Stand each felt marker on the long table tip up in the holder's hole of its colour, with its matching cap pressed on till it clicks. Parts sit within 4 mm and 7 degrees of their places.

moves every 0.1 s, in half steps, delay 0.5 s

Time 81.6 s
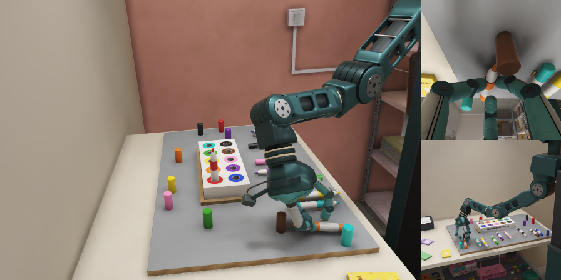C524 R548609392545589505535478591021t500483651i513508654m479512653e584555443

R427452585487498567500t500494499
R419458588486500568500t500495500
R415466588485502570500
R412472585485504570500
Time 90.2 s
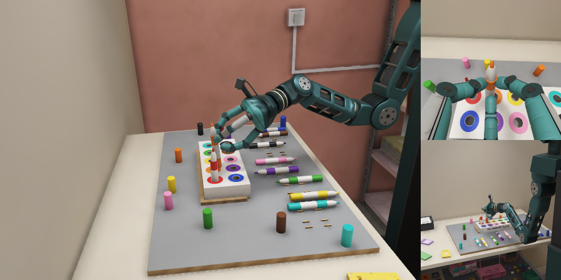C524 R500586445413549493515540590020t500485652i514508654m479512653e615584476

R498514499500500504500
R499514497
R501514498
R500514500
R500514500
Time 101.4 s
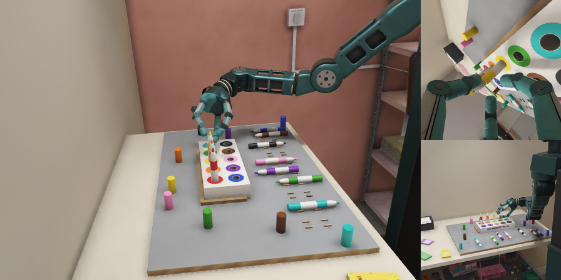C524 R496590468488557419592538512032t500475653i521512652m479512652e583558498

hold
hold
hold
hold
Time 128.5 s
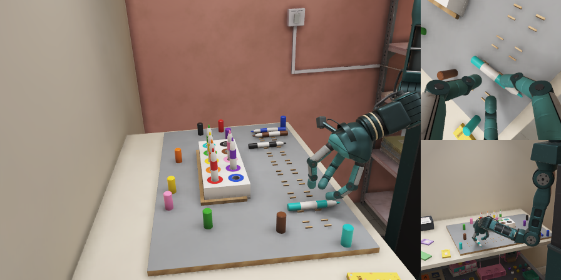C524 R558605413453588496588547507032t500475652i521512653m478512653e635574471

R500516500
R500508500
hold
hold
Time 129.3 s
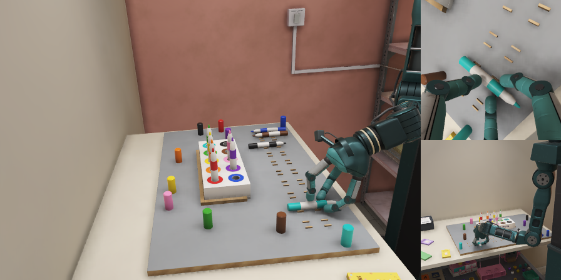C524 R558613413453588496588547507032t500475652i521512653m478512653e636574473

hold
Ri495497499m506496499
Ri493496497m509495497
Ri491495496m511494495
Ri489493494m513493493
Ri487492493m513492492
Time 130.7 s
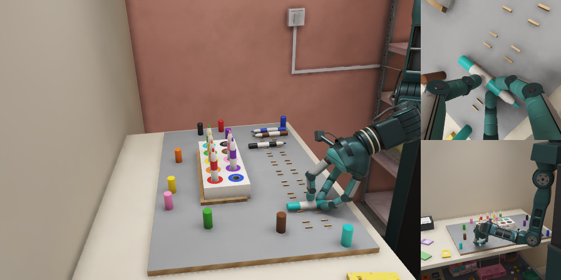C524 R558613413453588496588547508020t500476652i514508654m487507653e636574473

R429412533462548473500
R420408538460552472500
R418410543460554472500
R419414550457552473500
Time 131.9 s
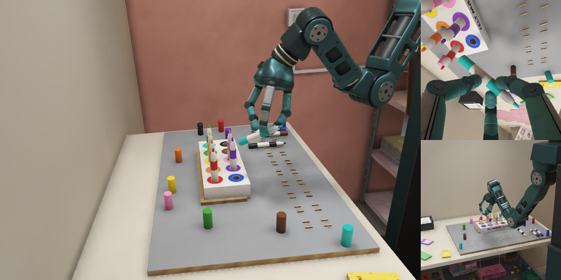C524 R523569435476588459563482424020t500476652i514508654m487507653e592558464

R455554605451552482500
R456566590451552482500
R455570576453552482500
R463562556462544487500
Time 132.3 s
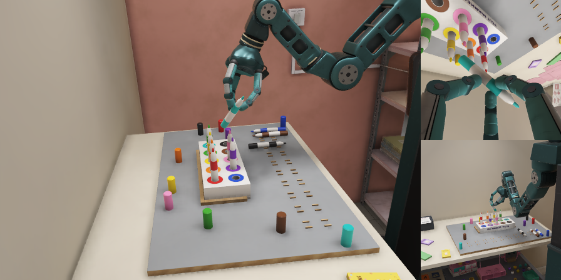C524 R509566458471575441524446419020t500476652i514508654m487507653e584553481

R474546536471534491500
R486526516485520495500
hold
hold
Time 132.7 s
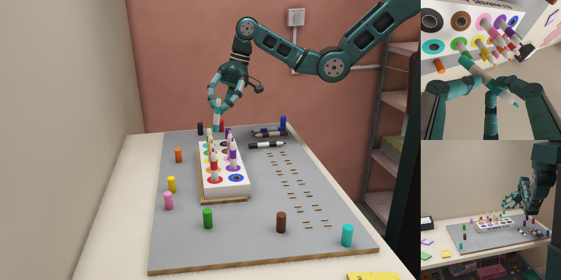C524 R499578480454556431486418444020t500476652i514508654m487507653e584552496

hold
R503504499
R504510500502500501500
R504512502
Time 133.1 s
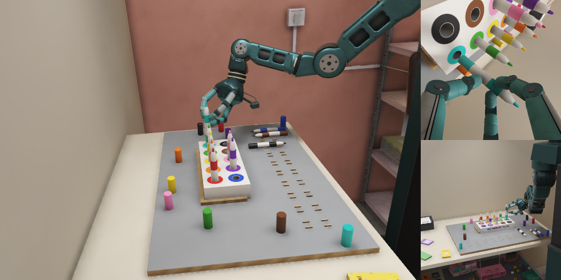C524 R494586487442546432471411465020t500476652i514508654m487507653e584551499

R502512501
R500514500
R500514500
R500508500
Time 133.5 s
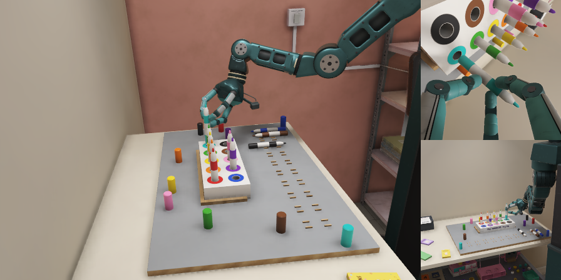C524 R494587487442546432471411464020t500476652i514508654m487507653e585552498

hold
hold
hold
R500514500i499499500m501500500
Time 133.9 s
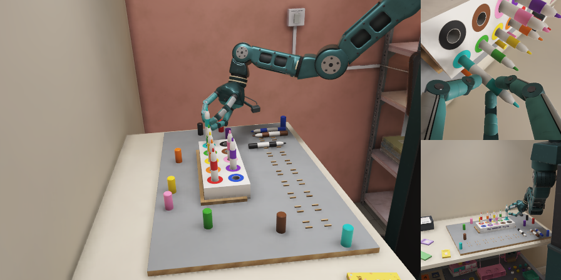C524 R495590487442546433472411463020t500476652i514508654m487507653e586552498

R500530500i499500500
R500532500t500499500i501500500m499500500
R500526500t500498500i501500499m499501499
R502516501t500497500i501501499m498501499
R503504504t500496500i502501499m498501499
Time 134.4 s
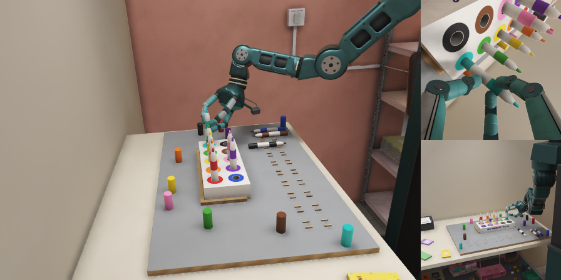C524 R495591487442546433472411463020t500476652i514508654m487507653e586552498

R506498507t500498500i502501500m498501500
R508496511t500501500i503502500m497502500
R517490517t500503500i505503499m495503500
R524486524502496501500t500504500i503502499
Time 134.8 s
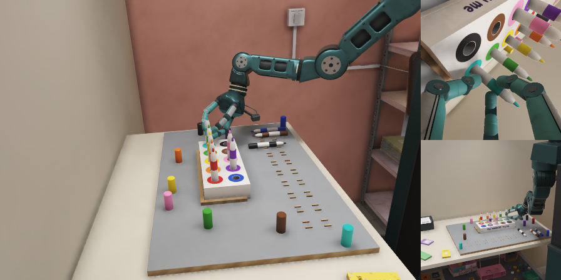C524 R495598487442546433472411464024t500474652i516509654m485508653e586552498

R536488526509482495500
R549492527518468489500
R561500526528454482500
R567506527534442479500
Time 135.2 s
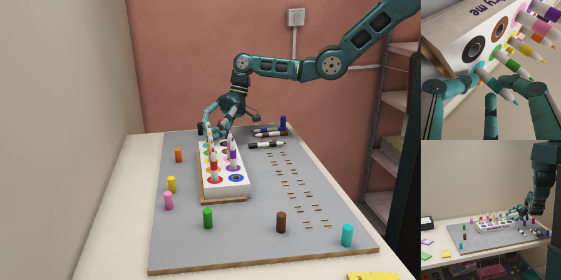C524 R496597489442546433472411463029t500472652i519511653m483510653e587553499

R571510529535438477500
R571512529538438476500
R567514531538438476500
R561516535536436475500
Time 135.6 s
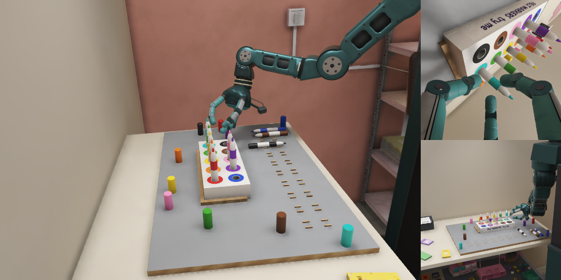C524 R506595494457556429474417450032t500476652i521512653m479512653e587552502

R554516536534436474500
R547516537536438475500
R539516536536438475500
R530514534534440474500
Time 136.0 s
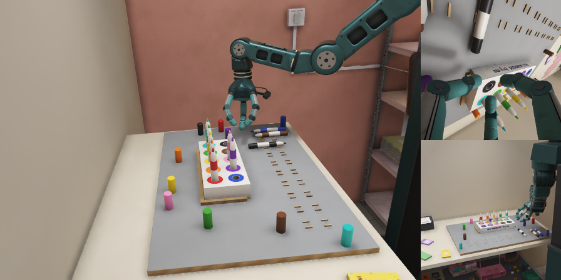C524 R523598501500579438492438422032t500476652i521512653m479512653e582549500

R521512530530448479500
R515510525523458484500
R509506513513476491500
R503502504
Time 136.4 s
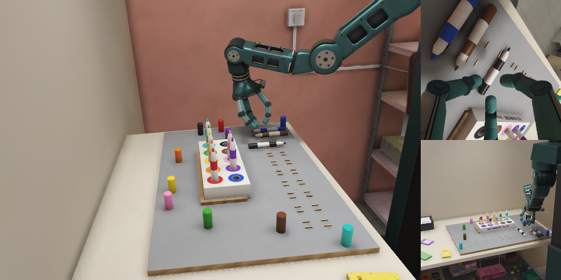C524 R535602510539587470522460411032t500476652i521512653m479512653e580548494

hold
hold
R498512499t500501500i498499499m502499499
R499522497497502501500t500507498i491495496m509495496
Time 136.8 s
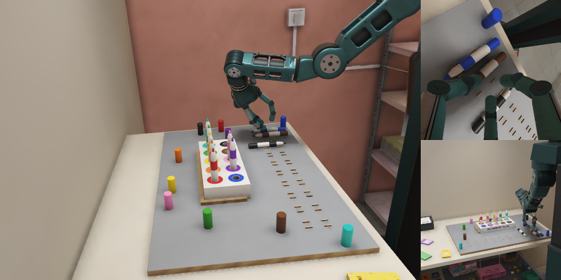C524 R540604517557582505548472417032t500476652i521512653m479512653e581550489

R501526498t500501500i497499499m503499499
R500526500t500507497i491495496m509495496
R500524500t500498501i503502502m496502502
R500520500
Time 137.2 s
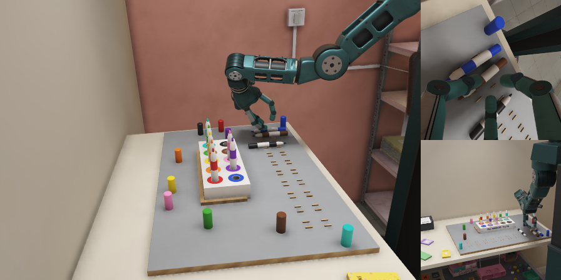C524 R540605518557582506549472417031t500476652i521512652m479512652e581550489

R500514500
R500508500
R500504500
hold
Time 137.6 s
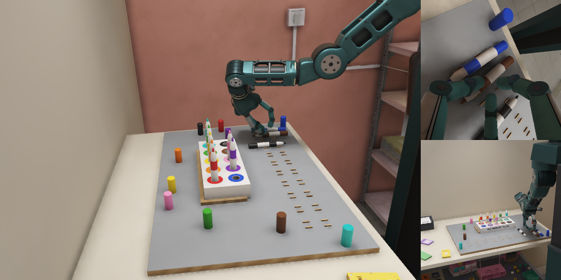C524 R540611517557582505548471417017t500481650i514508650m486508650e580549490

hold
R500500500t500508500m507496500
hold
hold
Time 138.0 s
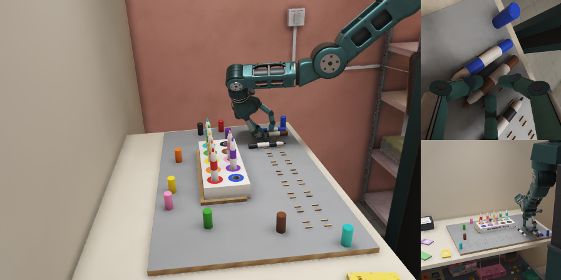C524 R540613517557582505548471417027t500478652i519511652m481511652e580549490

Rt500504500m506497499
Rt500506499m509495498
Rt500508499m509495498
Rt500509498m510494497
Rt500510496m513493494
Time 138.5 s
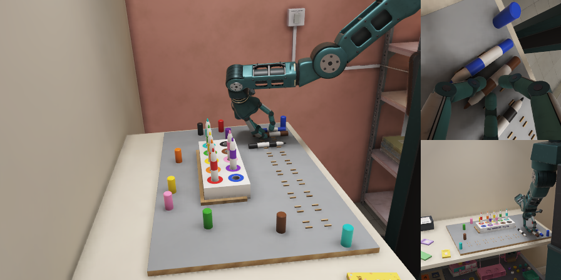C524 R540613517557582505548471417021t500484653i519511652m484509653e580549490

Rt500509494m514492492
hold
hold
hold
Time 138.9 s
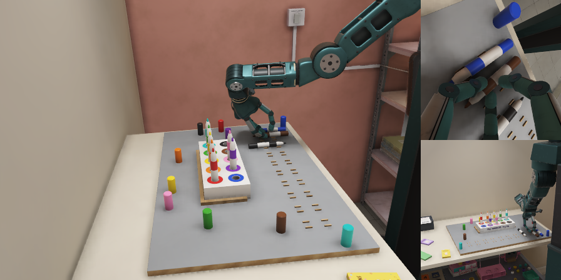C524 R540613517557582505548471417019t500486654i519511652m485509655e580549490

R500488500
R498474499499498502500
R489462486494494513500
R479454470488488525500
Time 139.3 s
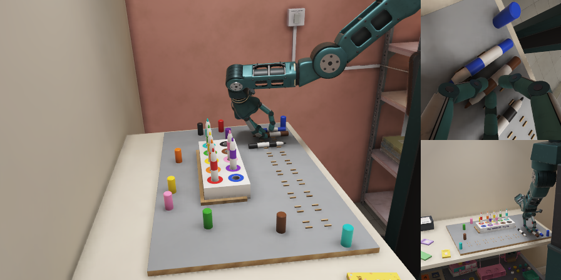C524 R540613517557582505548471417018t500486652i519511652m485509654e580549490

R473448459482484538500
R470448451480482548500
R466446445482484558500
R463442437483488565500
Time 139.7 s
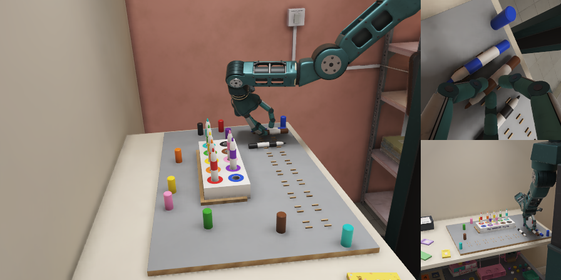C524 R539608516553585504551472419018t500486652i519511652m485509654e583551489

R461444431484492568500
R462448429488496569500
R462458429489496570500
R461468431494494570500
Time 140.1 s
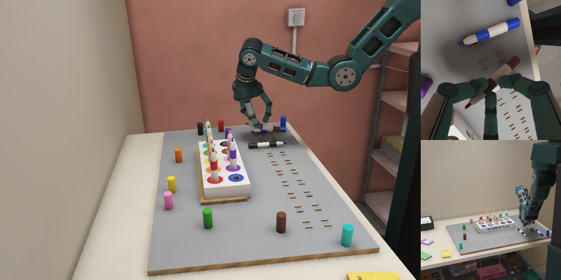C524 R531597506520598497569484430018t500486652i519511652m485509654e594560486

R461482438488498569500
R463498443476502566500
R467508452472500555500
R474514461478496543500
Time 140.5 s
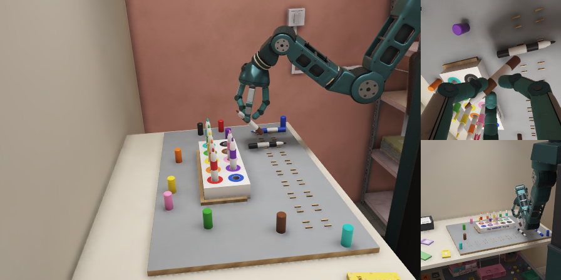C524 R521586490469594488573516434018t500486652i519511652m485509654e609569482

R482512476486496525500
R493506490493498510500
hold
hold
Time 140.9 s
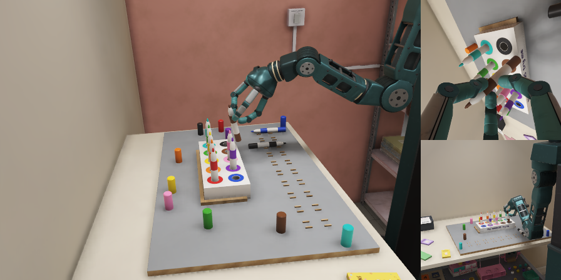C524 R512584477429567477560539430018t500486652i519511652m485509654e626573480

hold
hold
R500508500
R501516498497500501500
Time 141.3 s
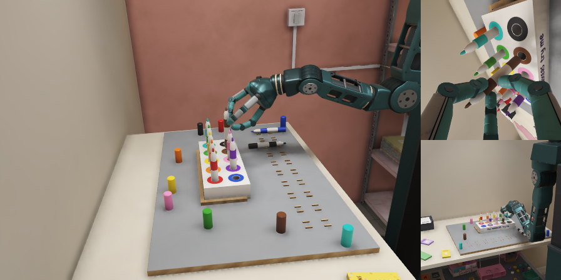C524 R510585474423557471556541428018t500486652i519511652m485509654e629574480

R503516499
R502514501
R499514502
R499514502
R500508500
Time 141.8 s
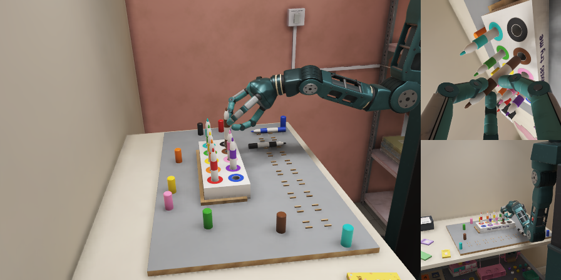C524 R510586474423556472556541428018t500486652i519511652m485509654e630574480

hold
hold
R500516500t500500501m502499499
R500530500t500501500m501500500
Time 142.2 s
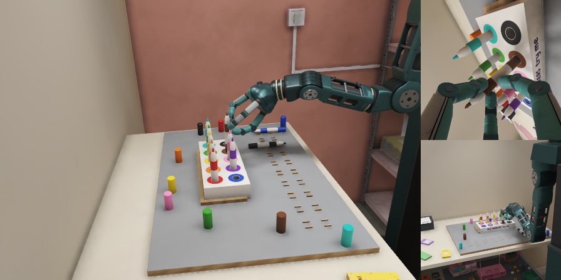C524 R510589474422556471556540428018t500486652i519511652m485509654e630574480

R500532500t500499500i501501500m499500500
R500526500t500499499i502501500m499501500
R502516501t500498499i503502500m499501499
R504506502t500497499i503502500m498501499
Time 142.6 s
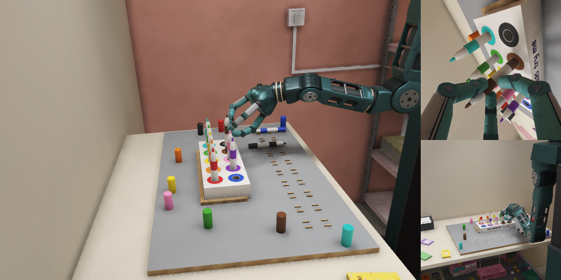C524 R510590474422556471556540428018t500486652i519511652m485509654e630574480

R507498503t500492500i505503500m493504499
R514494504i503502500m495503499
R523490508i501501500m497502499
R531486514501502498500i499499500m500500499
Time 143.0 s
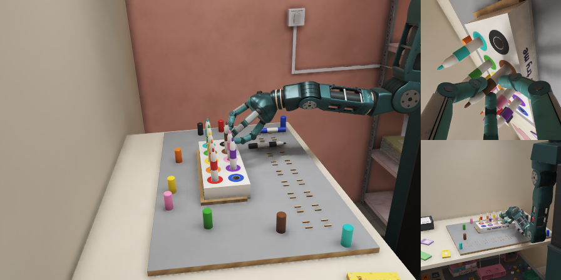C524 R510597474422556471556540428022t500484653i520512652m483510655e631574480

R533490529504506486500i497498500
R532498541508510473500
R530504554511512459500
R528510562513514449500
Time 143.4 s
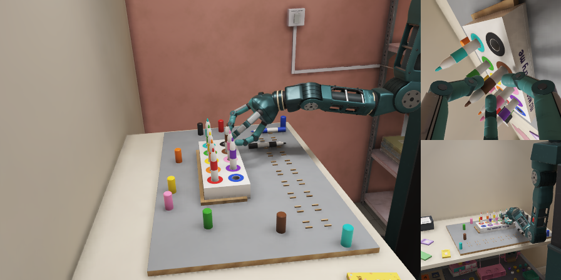C524 R513596474422556471556540428034t500477653i524514652m478513653e634574480

R529514571514514442500
R529516575514512438500
R529516580512512433500
R530516582512512431500
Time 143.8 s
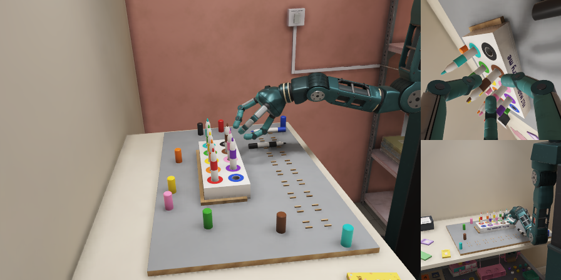C524 R520595482430568478557535426033t500476653i522513652m479512653e634574480

R528516582512512431500
R527516579510510432500
R526514572510510436500
R525512565509508442500
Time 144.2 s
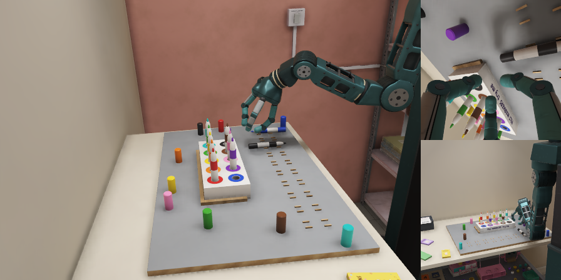C524 R528599498464593490562516423032t500476653i521512652m479512653e617571483

R521510554507506452500
R518508542506506463500
R510506522505502480500
R504502506503500495500
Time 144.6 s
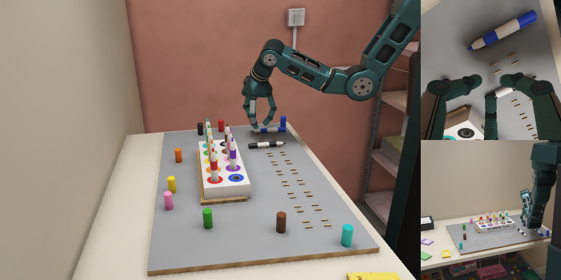C524 R535603516515599498557490418032t500476653i521512652m479512653e596562490

hold
R501500498500500500500
hold
hold
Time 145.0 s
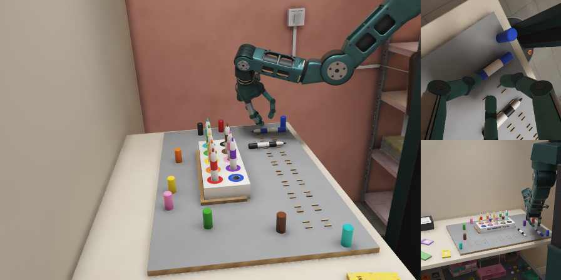C524 R541604527546589501547477415032t500476653i521512652m479512653e586553494

hold
hold
R500514500
R498526499
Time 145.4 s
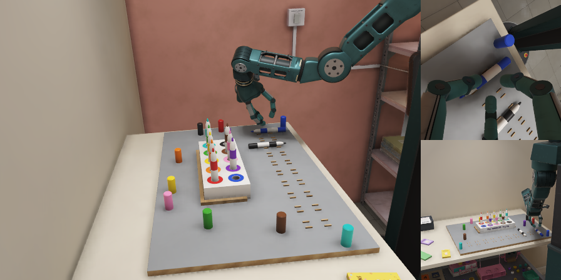C524 R541605527547588502547477415032t500476653i521512652m479512653e586553494

R498532499
R497532501
R500526500
R500516500
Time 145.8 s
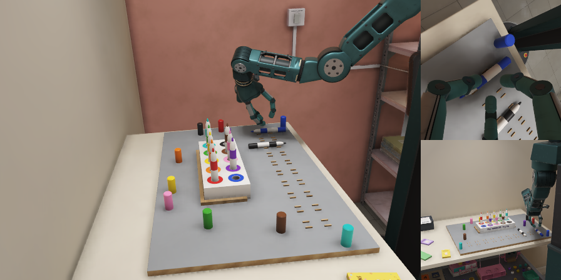C524 R541605527547588502547477415032t500476653i521512652m479512653e586553494

R500508500
hold
hold
Rt500510500m508496500
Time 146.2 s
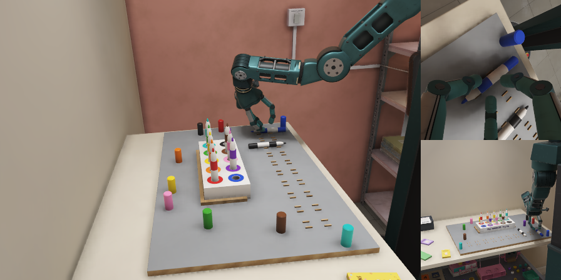C524 R540612527547588502547476415032t500476653i521512652m479512653e585553495

hold
Rm508495500
Rm505497499
Rt500505499m508495498
Rt500507498m511494496
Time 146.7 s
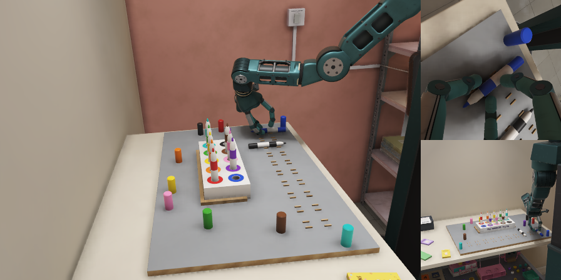C524 R540613527547588502547477415032t500476653i521512652m479512653e585553495

Rt500509497m511494496
Rt500510495m513493494
Rt500511494m514492493
Rt500512493m514492492
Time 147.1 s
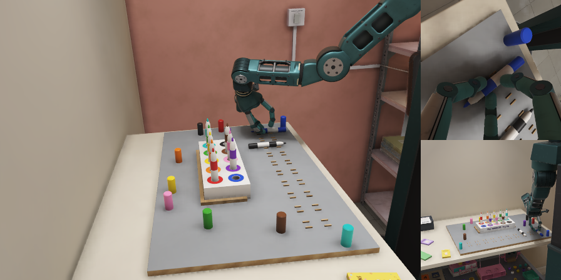C524 R540613527547588502547477415022t500484653i521512652m484509654e585553494

hold
hold
R500488500
R500474496501500503500
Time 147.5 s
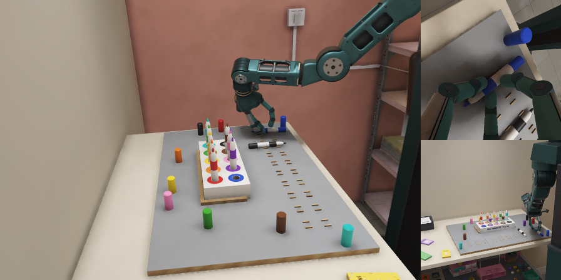C524 R540613527547588502547477415021t500485653i521512652m486508654e585553495

R492462474505500513500
R486456445509500524500
R482454412510502536500
R479456389511502543500
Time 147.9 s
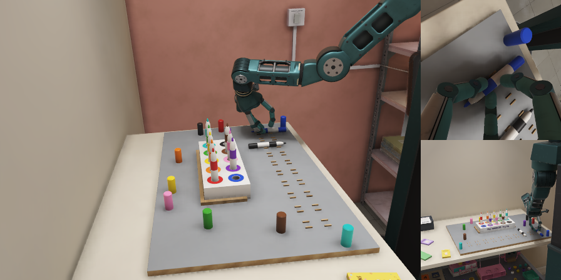C524 R541613527547588502547476415020t500486652i521512652m486508654e585553494

R477458379509502551500
R476462376509500557500
R478466377507500561500
R478466377505500564500
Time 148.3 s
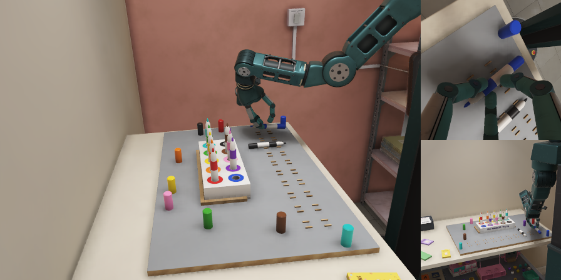C524 R538605519535594506549487414020t500486652i521512652m486508654e592559487

R477466379501498564500
R478468377499494564500
R475472378495494562500
R473476379492492560500
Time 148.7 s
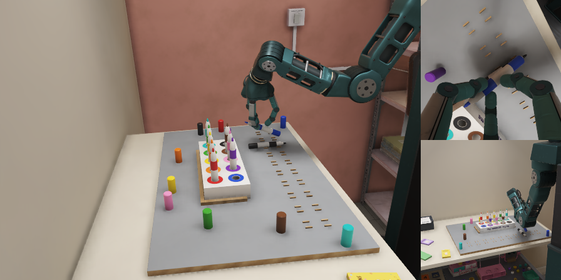C524 R531596493495599514548514414020t500486652i521512652m486508654e606567475

R466486380489488557500
R460496387487486551500
R464504408487488542500
R471510434488488534500
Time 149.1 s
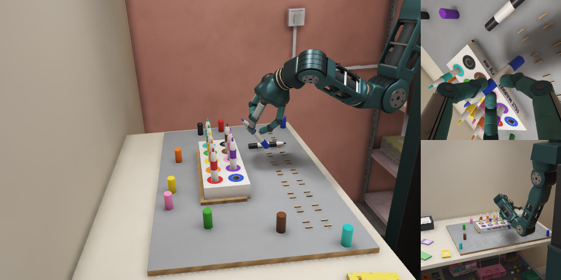C524 R525588466449585514538537415020t500486652i521512652m486508654e618571468

R486508465492492521500
hold
R500500500
hold
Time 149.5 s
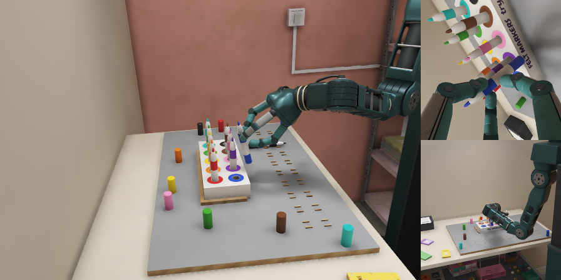C524 R517585440418558504528545415020t500486652i521512652m486508654e619570463

hold
R501506503
R501512503499500502500
R501514503
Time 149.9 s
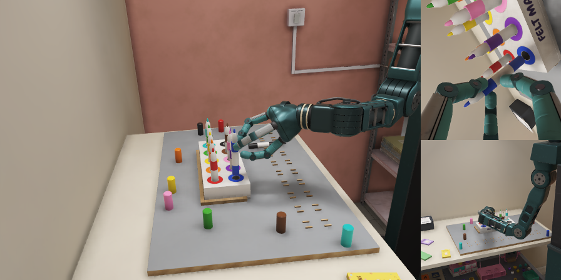C524 R514586433412547498526544414020t500486652i521512652m486508654e619570462

R502512501
R500514500
R500514500
R500508500
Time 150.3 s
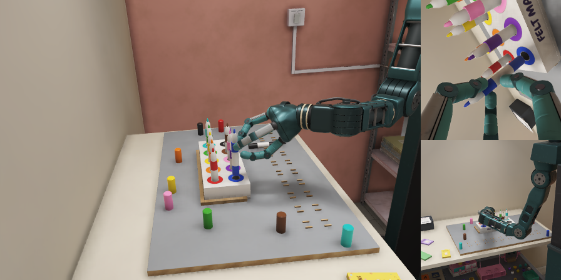C524 R514587434412547498526544414020t500486652i521512652m486508654e620570462

hold
hold
hold
R500516500t500500501m501499499
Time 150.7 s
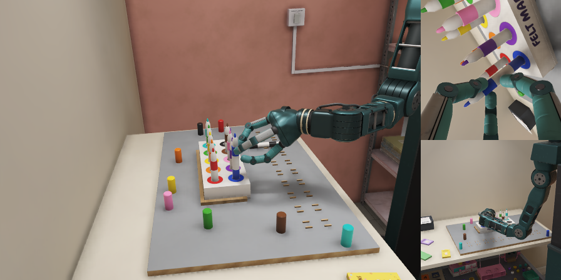C524 R514590434411546497525544414020t500486652i521512652m486508654e620570463

R500530500t500499500m501500500
R500532500i501501500m499500500
R500526500t500499499i502501500m499500500
R502516501t500499499i503502500m498501499
